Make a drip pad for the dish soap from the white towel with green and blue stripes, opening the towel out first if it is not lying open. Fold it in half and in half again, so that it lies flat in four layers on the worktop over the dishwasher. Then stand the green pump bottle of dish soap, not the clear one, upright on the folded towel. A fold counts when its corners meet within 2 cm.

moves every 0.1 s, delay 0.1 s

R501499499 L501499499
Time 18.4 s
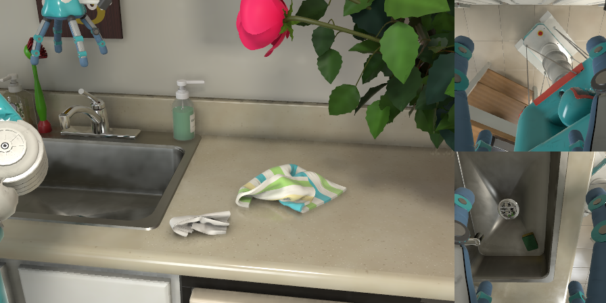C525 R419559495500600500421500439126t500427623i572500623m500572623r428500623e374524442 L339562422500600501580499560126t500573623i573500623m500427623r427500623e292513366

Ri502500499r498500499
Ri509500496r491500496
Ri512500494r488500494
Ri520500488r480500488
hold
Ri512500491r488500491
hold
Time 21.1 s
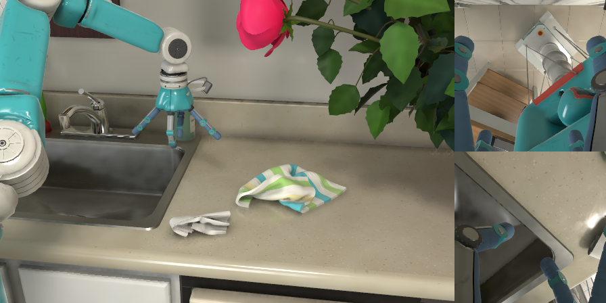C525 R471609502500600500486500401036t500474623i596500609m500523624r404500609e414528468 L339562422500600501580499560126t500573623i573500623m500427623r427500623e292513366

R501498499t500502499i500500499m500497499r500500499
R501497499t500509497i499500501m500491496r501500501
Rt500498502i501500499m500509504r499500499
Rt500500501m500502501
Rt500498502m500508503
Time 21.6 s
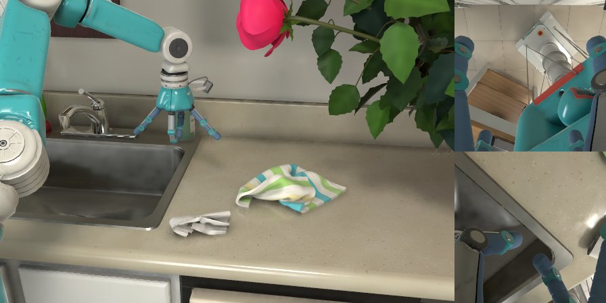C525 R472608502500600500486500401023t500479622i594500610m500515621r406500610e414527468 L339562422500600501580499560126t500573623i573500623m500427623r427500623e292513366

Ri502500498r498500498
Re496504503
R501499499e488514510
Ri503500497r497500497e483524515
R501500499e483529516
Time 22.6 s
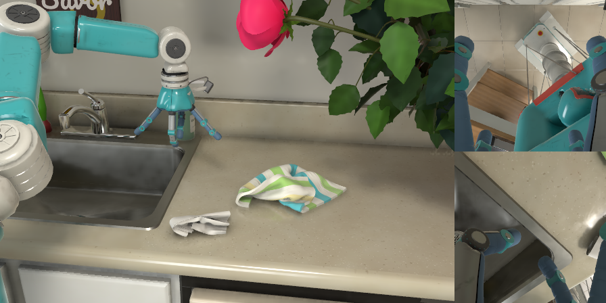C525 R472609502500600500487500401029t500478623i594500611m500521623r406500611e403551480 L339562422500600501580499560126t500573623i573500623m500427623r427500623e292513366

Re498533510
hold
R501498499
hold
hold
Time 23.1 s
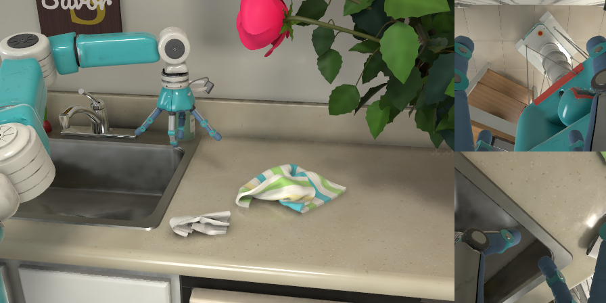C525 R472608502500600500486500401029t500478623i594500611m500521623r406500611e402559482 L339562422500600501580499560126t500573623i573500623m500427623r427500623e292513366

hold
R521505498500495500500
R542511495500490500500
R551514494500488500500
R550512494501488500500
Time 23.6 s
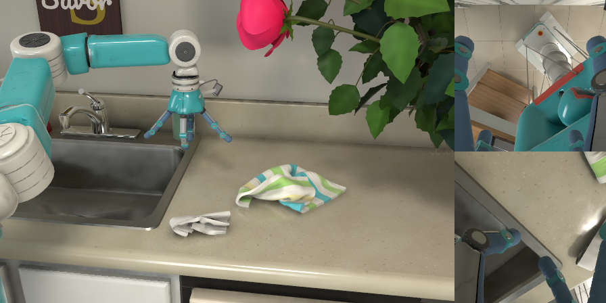C525 R486613500500600500498500400029t500478623i594500611m500521623r406500611e415560485 L339562422500600501580499560126t500573623i573500623m500427623r427500623e292513366

R548511494501488500500
R549511494500488499500
R550510495500489499500
R550509495501489500500
R550506495501488500500
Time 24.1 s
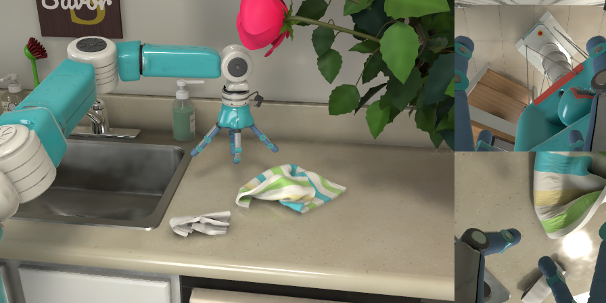C525 R512619497500600500520500402029t500478623i594500611m500521623r406500611e442563483 L339562422500600501580499560126t500573623i573500623m500427623r427500623e292513366

R551505496501488499500
R551504496501489499500
R547503496501490500500
R529500498501493500500
hold
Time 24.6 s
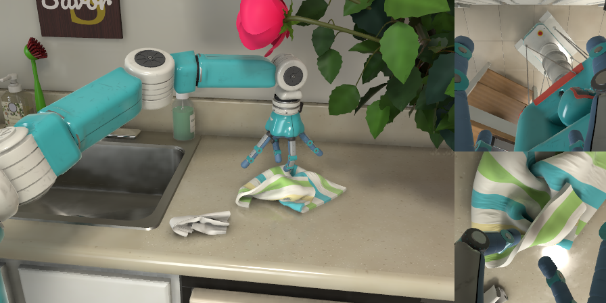C525 R536622495499600500537500407029t500478623i594500611m500521623r406500611e469567470 L339562422500600501580499560126t500573623i573500623m500427623r427500623e292513366

hold
hold
R501499499
hold
hold
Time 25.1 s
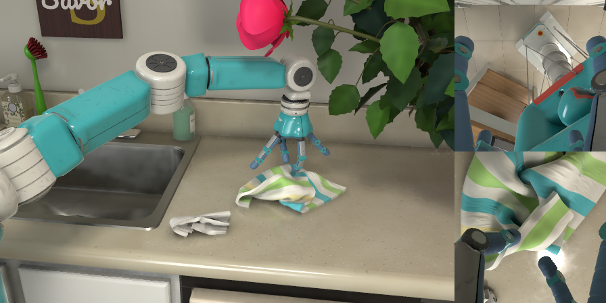C525 R536621495500600500538500408029t500478623i594500611m500521623r406500611e469567470 L339562422500600501580499560126t500573623i573500623m500427623r427500623e292513366

R500499499
hold
R501499499
hold
hold
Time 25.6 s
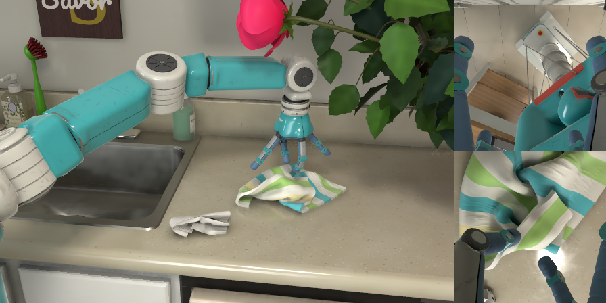C525 R536621495500600500538500408029t500478623i594500611m500521623r406500611e469567470 L339562422500600501580499560126t500573623i573500623m500427623r427500623e292513366

R499511500499501500500
R499522501
R499522501
R500516501
R500511500
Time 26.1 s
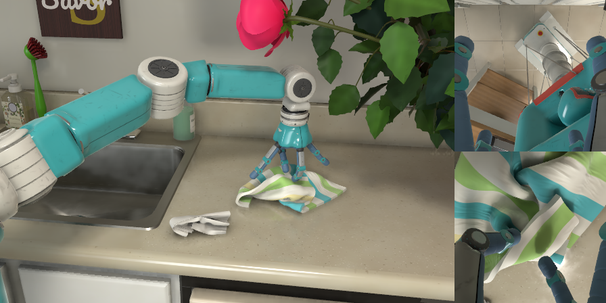C525 R536630495500600499537499407029t500478623i594500611m500521623r406500611e469570471 L339562422500600501580499560126t500573623i573500623m500427623r427500623e292513366

R500509499
R500505500
hold
hold
hold
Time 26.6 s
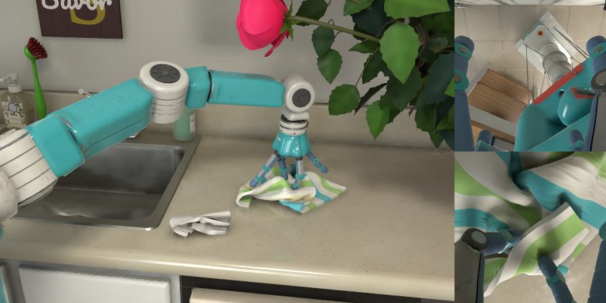C525 R536633496500600499538499407029t500478623i594500611m500521623r406500611e469572471 L339562422500600501580499560126t500573623i573500623m500427623r427500623e292513366

hold
hold
R500499500
R499499501
hold
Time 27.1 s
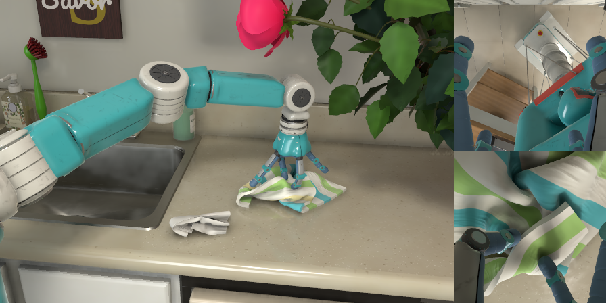C525 R536633496500600499537499407029t500478623i594500611m500521623r406500611e469572471 L339562422500600501580499560126t500573623i573500623m500427623r427500623e292513366

hold
hold
Rt500504500m500496500
hold
Rt500504500m500495500
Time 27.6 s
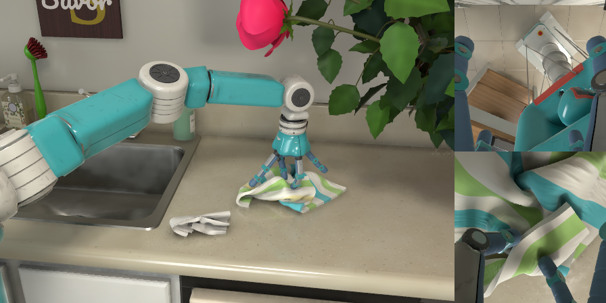C525 R536633496500600499537499407026t500480623i594500611m500520623r406500611e469572471 L339562422500600501580499560126t500573623i573500623m500427623r427500623e292513366

Rt500504500m500495500
Rt500504500m500495500
Rt500504500m500495500
Rt500504500m500495500
Rt500504500m500495500
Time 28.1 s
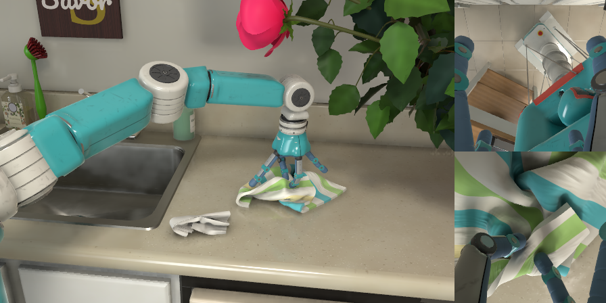C525 R536633496500600499538499407013t500487623i594500611m500513623r406500611e469572471 L339562422500600501580499560126t500573623i573500623m500427623r427500623e292513366

Rt500504500m500495500
Rt500505500m500494500
Rt500505500m500494500
Rt500505500m500494500
Rt500506500m500492501
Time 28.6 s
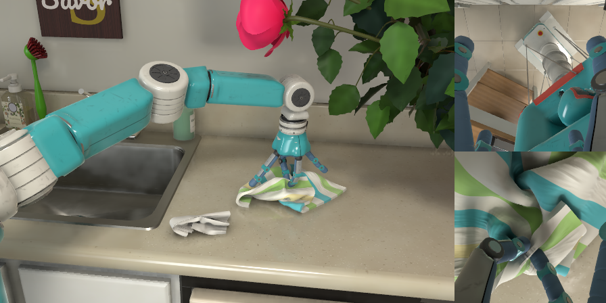C525 R536633496500600499537499407004t500491624i594500611m500508625r406500611e469572471 L339562422500600501580499560126t500573623i573500623m500427623r427500623e292513366

Rt500507499m500490500
Rt500508498
Rt500509495m500486494
Rt500520487i500500499m500469482r500500499
Rt500529479i498500502m500457468r502500502
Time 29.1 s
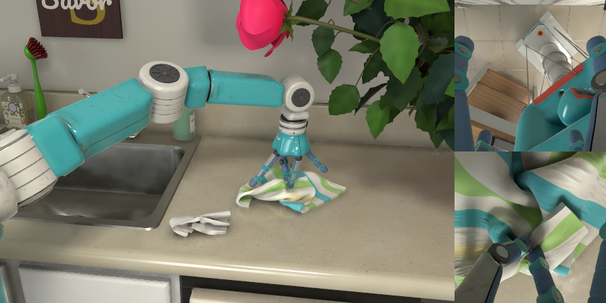C525 R536633496500600499537499407001t500491626i594500611m500506627r406500611e469572471 L339562422500600501580499560126t500573623i573500623m500427623r427500623e292513366

Rt500532476i495500504m500455462r505500504
Ri495500504r505500504
Ri495500503r505500503
Ri496500503r504500503
Ri497500502r503500502
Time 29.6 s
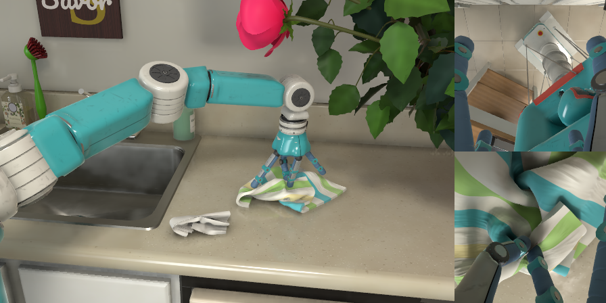C525 R536633496500600499537499407000t500491626i586500617m500504627r414500617e469572471 L339562422500600501580499560126t500573623i573500623m500427623r427500623e292513366

Ri496500503r504500503
R499494496500503499500i498500501r502500501
R496487492500507499500
R493482489501509500500
R492480488501510500500
R494484490500508500500
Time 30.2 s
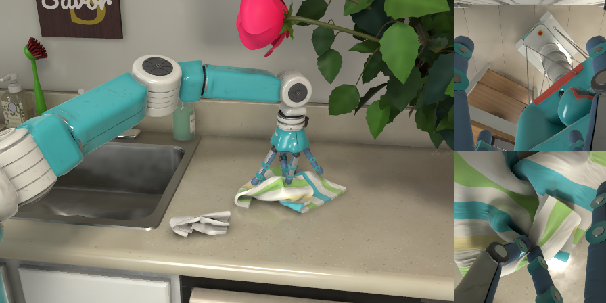C525 R534626492501600500526500403000t500491626i580500620m500504627r420500620e463567474 L339562422500600501580499560126t500573623i573500623m500427623r427500623e292513366

R497492496i504500497
hold
hold
hold
hold
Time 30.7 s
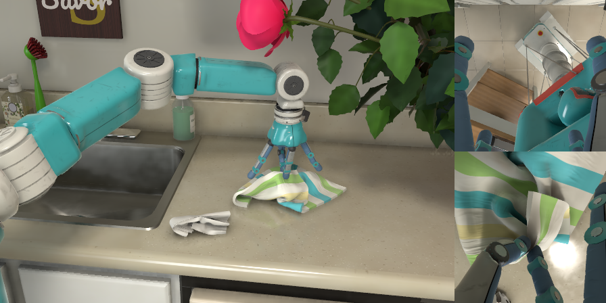C525 R533625491501600500523500403000t500491626i580500621m500504627r420500621e462566475 L339562422500600501580499560126t500573623i573500623m500427623r427500623e292513366

hold
R497493492500508500500
R493487485500516500500e489498507
R491487483500518501500
R491490484500518501500
R491494484500518500500
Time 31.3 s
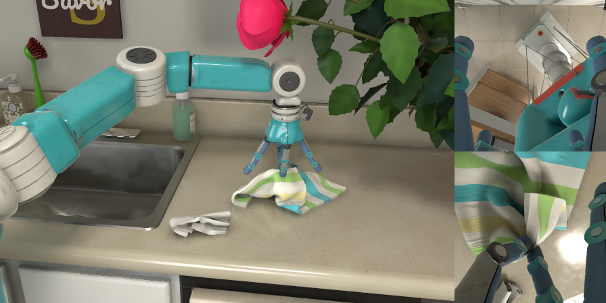C525 R529620485500600500498500400000t500491626i580500621m500504627r420500621e457565477 L339562422500600501580499560126t500573623i573500623m500427623r427500623e292512366

R491496483500518500500
R491499483500518501500
R491501484499519501500
R492504484499518501500
R492507483500518500500
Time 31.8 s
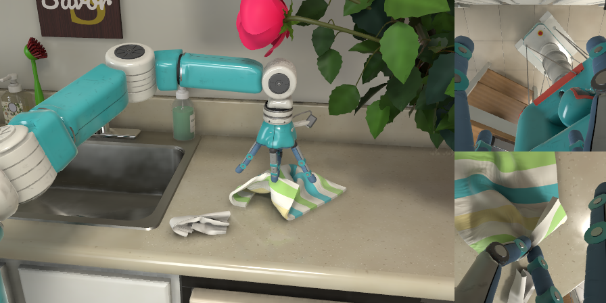C525 R525620477500600500467500406000t500492626i580500621m500504627r420500621e452564480 L339562422500600501580499560126t500573623i573500623m500427623r427500623e292512366

R491509483500518500500
R491511484499518501500
R491514484499518501500
R491517484500518500500
R492519484500517500500
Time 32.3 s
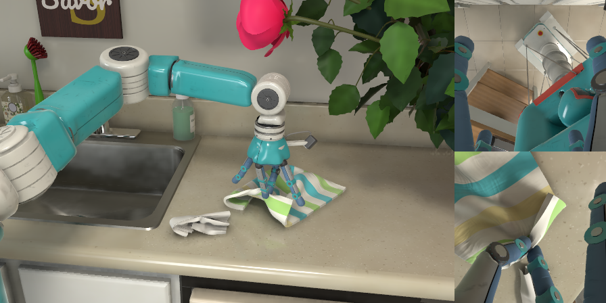C525 R520627468500600500437500422000t500492626i580500621m500504627r420500621e449566481 L339562422500600501580499560126t500573623i573500623m500427623r427500623e292512366

R493518486500516500500
R494516489500513500500
R495513491500509500500
R497507495500505500500
hold
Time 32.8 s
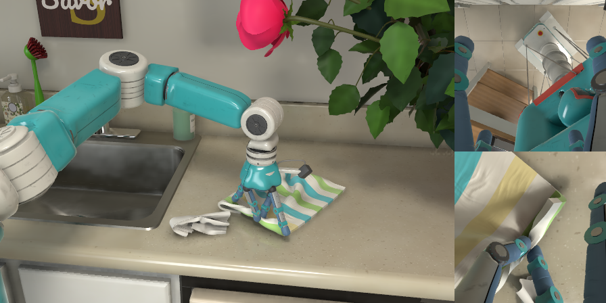C525 R516636462500600500421500439000t500492626i580500621m500504627r420500621e449568482 L339562422500600501580499560126t500573623i573500623m500427623r427500623e292512366

hold
hold
hold
R499502494
R498505490
R498507488499500500500
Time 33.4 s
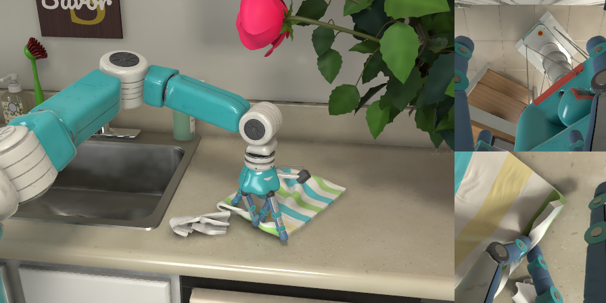C525 R516638460500600500420500440000t500492626i580500621m500504627r420500621e449569482 L339562422500600501580499560126t500573623i573500623m500427623r427500623e292512366

R498506489
R499503492
R499501497
hold
hold
R500499500
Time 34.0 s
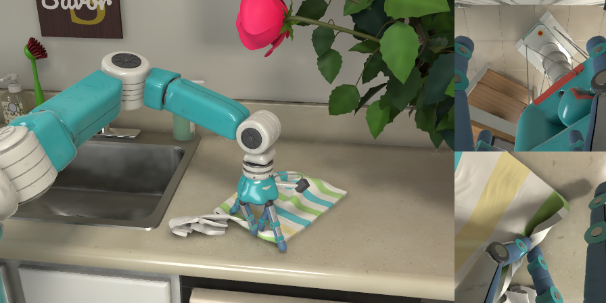C525 R515639457500600500420500440000t500492626i580500620m500504627r420500621e449569482 L339562422500600501580499560126t500573623i573500623m500427623r427500623e292512366

hold
Rt500528479i502500499m500461468r494500496
Rt500512490i509500494m500480485r490500493
Rt500492497i513500490m500504495r486500489
Rt500485498i511500492m500514495r486500489
Rt500483499i508500494m500523496
Rt500487500m500522498
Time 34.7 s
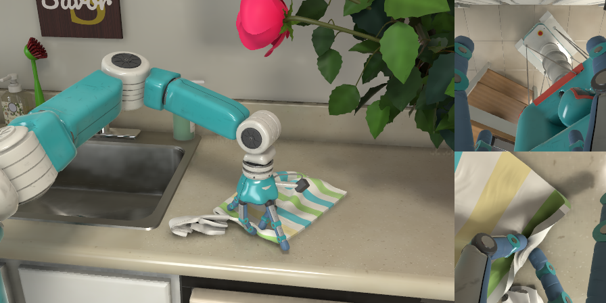C525 R515639457500600500420500440021t500480623i590500614m500514622r410500613e449569482 L339562422500600501580499560126t500573623i573500623m500427623r427500623e292512366

Rt500496500m500511500r495500496
Ri503500497m500503501r495500496
Ri503500497
Rt500501500i503500497m500499501
hold
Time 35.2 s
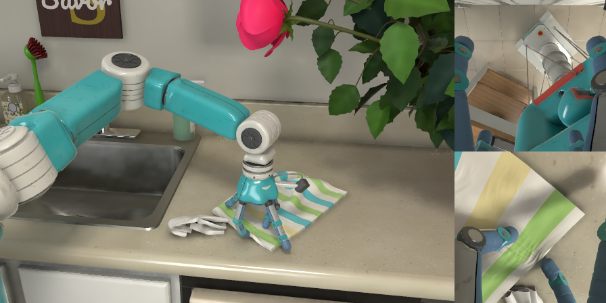C525 R515639457500600499420500440035t500476623i592500612m500524623r404500609e449569482 L339562422500600501580499560126t500573623i573500623m500427623r427500623e292512366

Rm500499500
hold
R502490500500498500500e500501500
R504473501501494501500e498496500
R505468503501489500500
R507479504501485500500
R508491506500483500500
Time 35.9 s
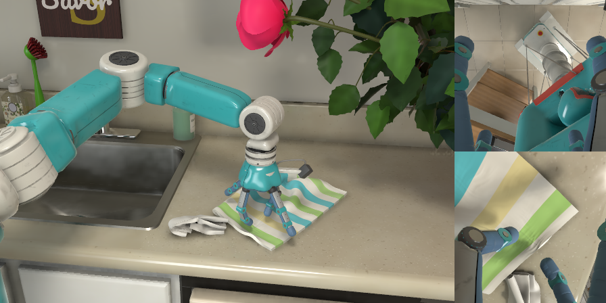C525 R517630458500600500428500431035t500476623i592500612m500524623r404500609e450567481 L339562422500600501580499560126t500573623i573500623m500427623r427500623e292513366

R510496508500482500500
R511496509500482500500
R512496509500483500500
R513497509501483500500
R513497509501483500500
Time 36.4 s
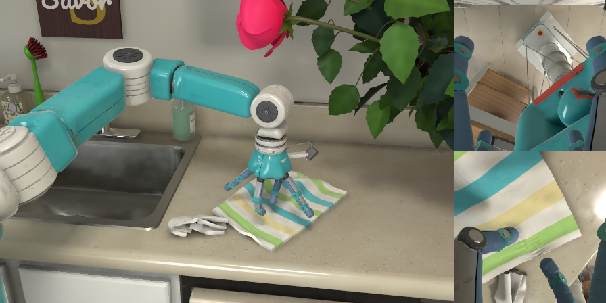C525 R522628463500600500454500411035t500476623i592500612m500524623r404500609e454566479 L339562422500600501580499560126t500573623i573500623m500427623r427500623e292513366

R513497510500482500500
R512497510500482500500
R513496510501483499500
R513496510501483499500
R512497509500483500500
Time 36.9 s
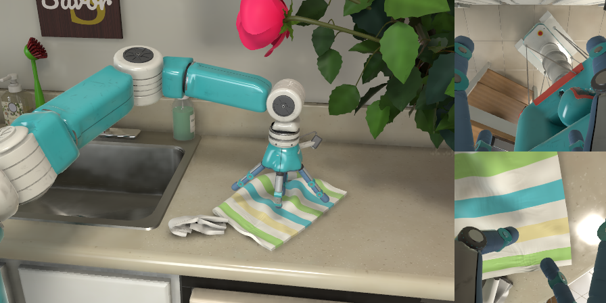C525 R530626469500600501489500401035t500476623i592500612m500524623r404500609e459565476 L339562422500600501580499560126t500573623i573500623m500427623r427500623e292513366

R512497509500483500500
R513496510501483500500
R513496510501482500500
R513497509500482499500
R512497510500483499500
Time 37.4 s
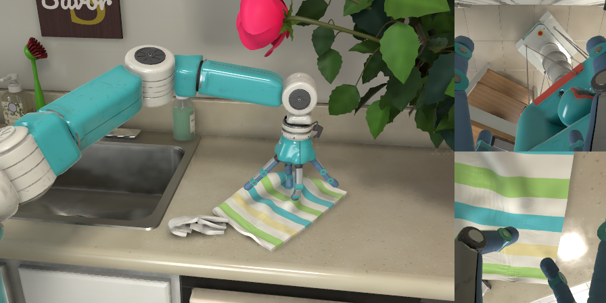C525 R537625474499600500523500403035t500476623i592500612m500524623r404500609e465564472 L339562422500600501580499560126t500573623i573500623m500427623r427500623e292513366

R512496510500483500500
R513496510501483500500
R513496509501483500500
R513497509500483499500
R510497508500486499500
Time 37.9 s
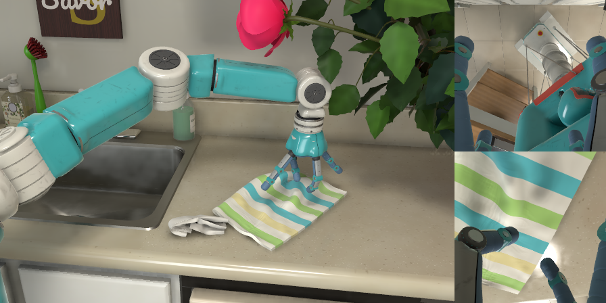C525 R543624479500600500553500415035t500476623i592500612m500524623r404500609e473564466 L339562422500600501580499560126t500573623i573500623m500427623r427500623e292513366

hold
hold
hold
hold
Rt500509502i501500499m500510501r504500503
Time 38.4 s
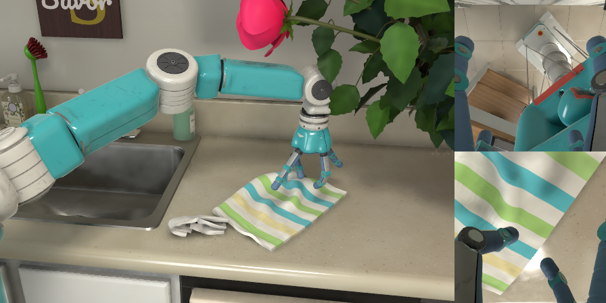C525 R544624480500600500557500418035t500476623i592500612m500524623r404500609e474564465 L339562422500600501580499560126t500573623i573500623m500427623r427500623e292513366

Rt500516497m500515503r505500504
Rt500517495m500515503r505500504
Rt500520491m500515502r506500504
Rt500517491m500515500r506500504
Rt500516491i502500498m500515499
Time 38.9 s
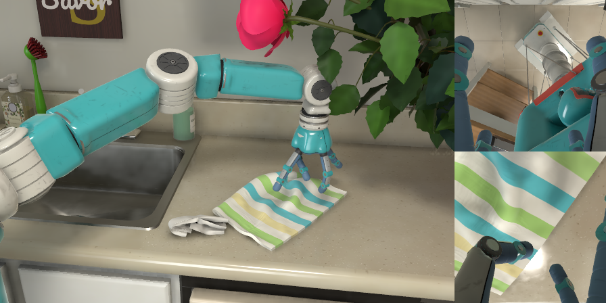C525 R544624480500600500557500418030t500503614i591500613m500546626r413500615e474564465 L339562422500600501580499560126t500573623i573500623m500427623r427500623e292513366

Rm500515499
Rm500515498
Rm500515497
Rm500515496
Rm500515495
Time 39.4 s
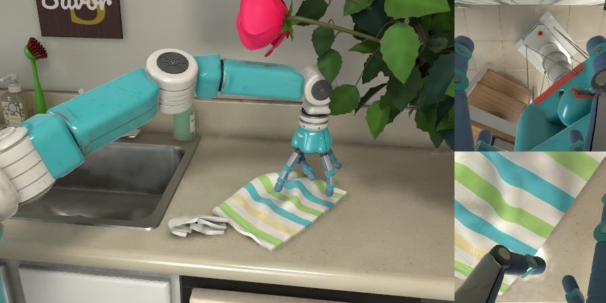C525 R544624480500600500557500418042t500510610i589500614m500565623r414500616e474564465 L339562422500600501580499560126t500573623i573500623m500427623r427500623e292513366

Rm500515494
R500500499500499500500m500514493
R499509494500494500500m500514492
R497518489500488500500m500512493
R496523487500486500500m500509495e496504505
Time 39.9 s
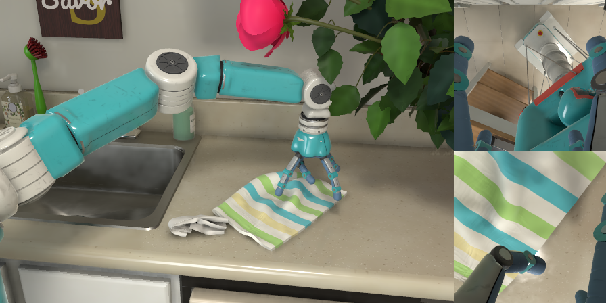C525 R543629478500600500567500425064t500510610i589500614m500588613r414500616e473565466 L339562422500600501580499560126t500573623i573500623m500427623r427500623e292513366

R497522488500487500500m500506497e497506504
R498520491500490500500t500501499m500505497
R499517494500495500500m500505497
R501514497500498500500m500505496
R501511499m500505496
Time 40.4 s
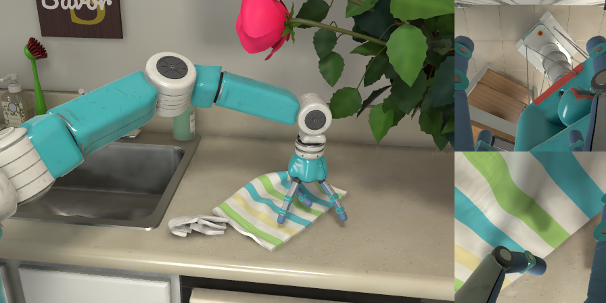C525 R542638474500600500575500434071t500511609i589500614m500595609r414500616e473567467 L339562422501600501580499560126t500573623i573500623m500427623r427500623e292513366

R501506500
hold
hold
hold
hold
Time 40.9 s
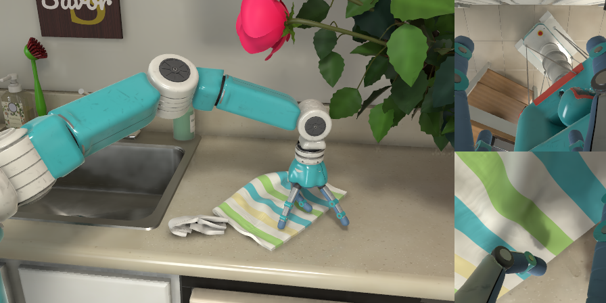C525 R543640474500600500575500434073t500511609i589500614m500598607r414500616e474567466 L339562422500600501580499560126t500573623i573500623m500427623r427500623e292513366

R500500500
R500502499
R500504499
R501504499
R501504500
R500504500
